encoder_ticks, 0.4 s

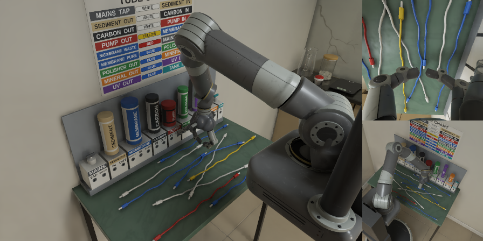R joints -29 61 -43 110 -100 -47 130, 553 -62 950, 0 0 -100, 100 8 0, 13, tips 0 -19 158, 30 125 157, 0 17 160, -30 125 157. Torso joints 970. Base. Camera -140 623 1715, 65 -52 -55, -63 -78 0
1724,2744,1555,3295,914,1513,3524,13,0,-19,158,30,125,157,0,17,160,-30,125,157,970,0,0,2048

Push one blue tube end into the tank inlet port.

1758,2741,1545,3299,918,1504,3518,13,0,-19,158,30,125,156,0,17,160,-30,125,156,970,0,0,2048
